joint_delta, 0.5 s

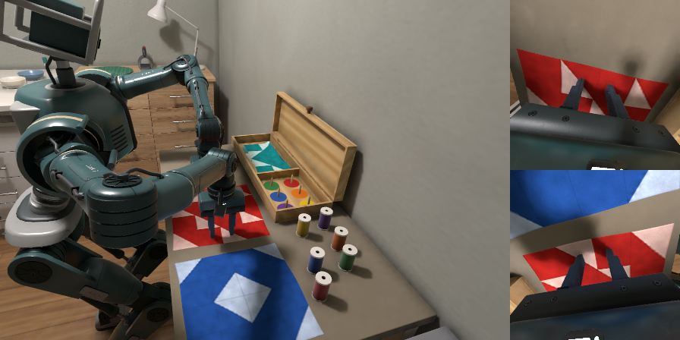R joints 116 65 -123 124 -87 76 -34, 366 -275 813, 0 -1 -100, -100 1 0, 40. L joints 108 -3 -111 93 108 -69 -2, 368 -85 814, -1 0 -100, 100 -2 -1, 40. Torso joints 264. Base. Camera 249 -860 1354, 28 82 -51, 95 -29 5

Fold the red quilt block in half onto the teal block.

R494499498498495494500494 L497499497500495504503494 B500500500
